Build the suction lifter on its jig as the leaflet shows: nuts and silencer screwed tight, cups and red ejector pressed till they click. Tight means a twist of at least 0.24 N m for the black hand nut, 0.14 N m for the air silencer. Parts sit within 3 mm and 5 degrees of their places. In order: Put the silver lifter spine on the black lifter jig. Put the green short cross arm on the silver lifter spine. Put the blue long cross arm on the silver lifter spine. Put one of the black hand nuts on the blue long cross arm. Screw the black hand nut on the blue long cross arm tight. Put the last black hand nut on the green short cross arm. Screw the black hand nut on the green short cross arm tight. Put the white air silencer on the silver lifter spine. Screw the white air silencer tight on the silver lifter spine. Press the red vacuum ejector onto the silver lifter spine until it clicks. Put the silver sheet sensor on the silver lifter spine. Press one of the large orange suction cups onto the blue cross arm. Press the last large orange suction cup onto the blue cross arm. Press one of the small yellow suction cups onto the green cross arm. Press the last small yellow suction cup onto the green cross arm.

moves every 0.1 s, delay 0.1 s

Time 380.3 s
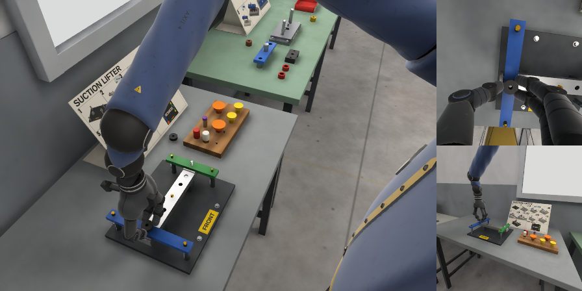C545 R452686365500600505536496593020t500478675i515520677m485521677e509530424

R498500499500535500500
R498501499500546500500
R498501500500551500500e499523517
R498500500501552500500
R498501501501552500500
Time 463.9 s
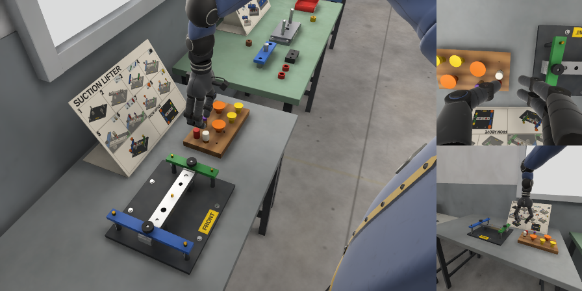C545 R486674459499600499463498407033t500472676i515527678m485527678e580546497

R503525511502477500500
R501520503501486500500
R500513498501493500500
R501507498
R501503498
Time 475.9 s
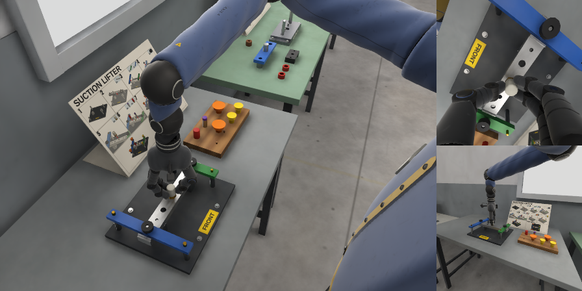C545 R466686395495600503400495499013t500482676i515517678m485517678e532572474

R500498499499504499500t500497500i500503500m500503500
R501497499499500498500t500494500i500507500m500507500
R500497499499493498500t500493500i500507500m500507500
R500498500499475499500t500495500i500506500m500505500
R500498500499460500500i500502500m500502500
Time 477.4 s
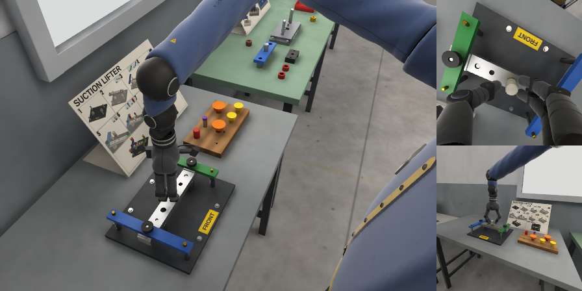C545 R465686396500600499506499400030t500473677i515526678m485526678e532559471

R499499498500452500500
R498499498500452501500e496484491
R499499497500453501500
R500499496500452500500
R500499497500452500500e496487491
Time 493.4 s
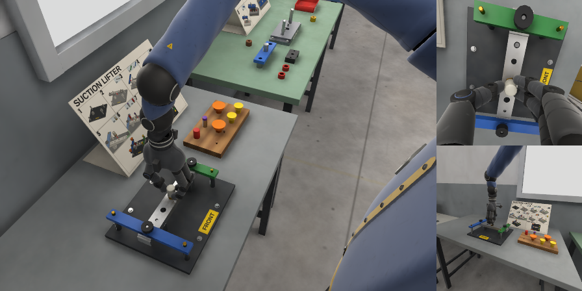C545 R464686395501600499595499469014t500481676i515516677m485518678e527535456

Rt500516494i500489496m500485495
Rt500514494i500490496m500486495
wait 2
R500498498500510500500t500516493
R500498498500521500500t500518492i500488495m500483493
R500498499500534500500t500521490i500486494m500482492e503513511
R501498499500545500500t500522490i500485494m500481492
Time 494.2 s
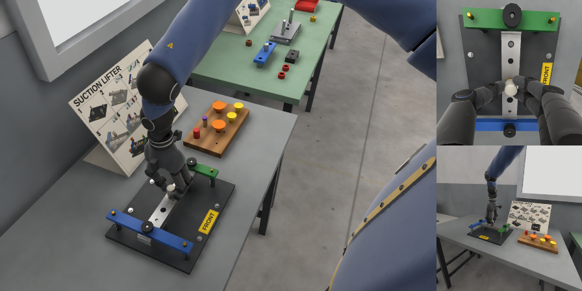C545 R464686395501600499586499449012t500482675i515515677m485518678e528537458

R501498498500548500500m500480492e504518513
R501498498500548500500
R501498498500547500500
R500498498500547499500e503517510
R500498498500548499500
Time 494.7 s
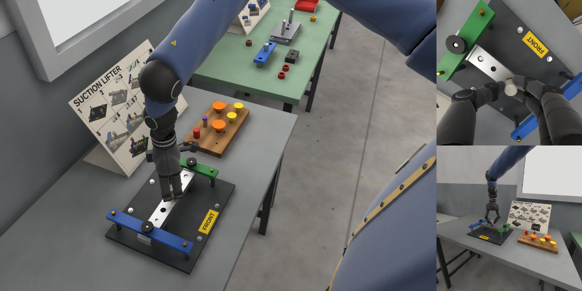C545 R465686396500600498513498401012t500482675i515515677m485517678e530546465

R500498498501545500500
R500498498501542500500e502513507
R500498498500536500500
R500498499500530500500
R500498499500523500500
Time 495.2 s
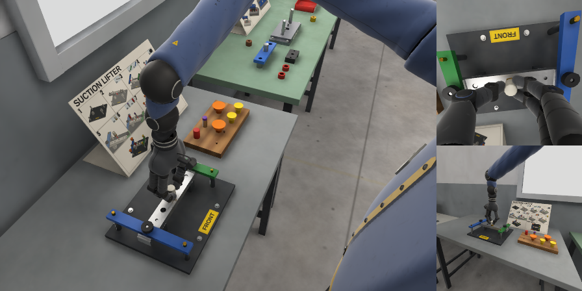C545 R465686395499600499440498420012t500482675i515515677m485517678e531554469

R499498499500517500500e500504501
R499498499500509500500
hold
hold
R499498499501512500500
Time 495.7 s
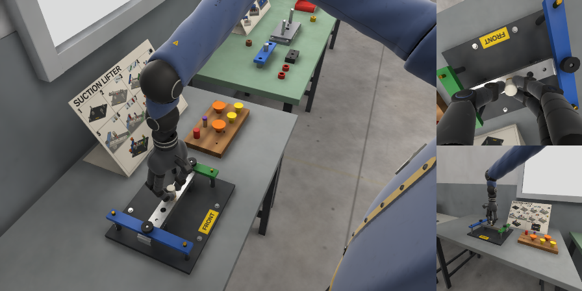C545 R465686395499600499425498434011t500482675i515514677m485517678e532556470

R500498499501522500500
R500497499500525500500
R500498499500524500500
R500498500500516500500i500488495e501503502
hold
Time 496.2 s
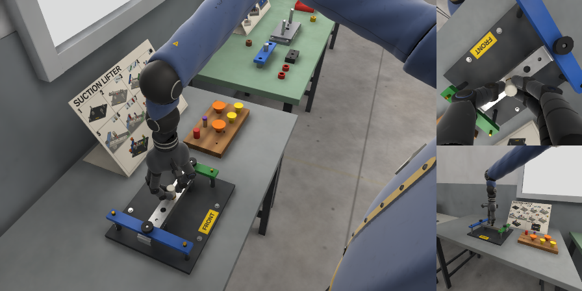C545 R466686395498600499407498464011t500482675i515512676m485518678e532559471

Rt500521490i500491496
hold
Rt500516493i500493497m500485494
Rt500505498i500498499m500495498
Rt500499500i500501500m500501500
Rt500498500i500502500m500502500
R499498501t500497500i500504500m500503500
Rt500496500i500505500m500504500
Rt500494500i500511501m500504500
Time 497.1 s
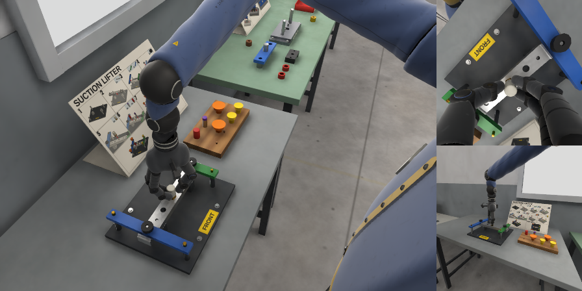C545 R465686395498600499406498467016t500479676i515514677m485521678e532559471

Rt500495501i500512501
Rt500498501i500510501
Ri500503501
Ri500499500
Ri500498500
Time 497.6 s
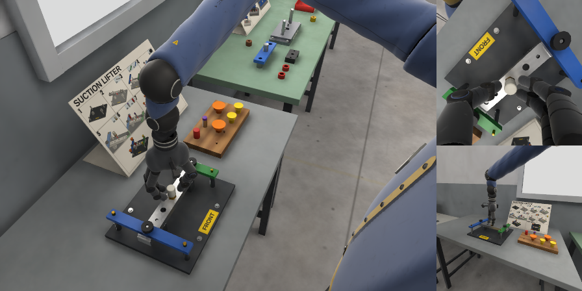C545 R465686395498600499406498467029t500474677i515526678m485525678e532559471

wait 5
R501499499
hold
hold
hold
R500493498
R500485499
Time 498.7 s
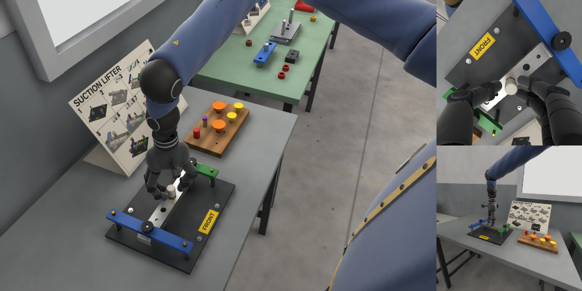C545 R466686395498600499406498467029t500474677i515525678m485525678e532559471

R502473501
R504463504t500498500i500502500m500502500
R510460514e520474508
R517464524501500499500t500498500
R523475535
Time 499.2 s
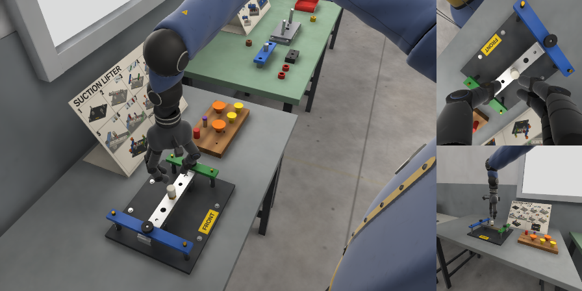C545 R469669400498600500406498467032t500472677i515527678m485527678e538549474

R526487545e542490527
R525497552e543481521
R520501553e540484518
R513504554e535498519
R506506556501501499500e529507518
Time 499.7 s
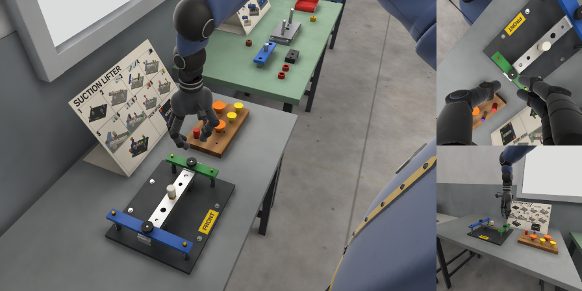C545 R481665427498600500406498467033t500472677i515527678m485527678e561539486

R501509557e524510515
R497511557e519512513
R495514555e514520513
R495518549e510523512
R497526539
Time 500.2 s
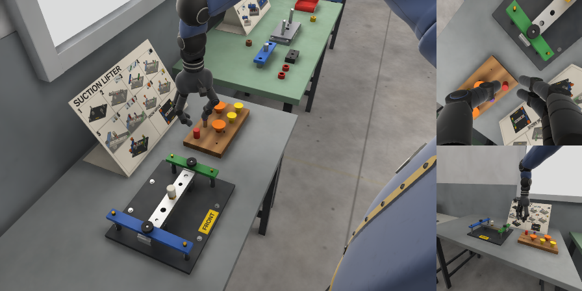C545 R480672459500600500405500468033t500472677i515527678m485527678e574545495

R497529527502500500500
R498527513
R499522503
R500515499
R501508498
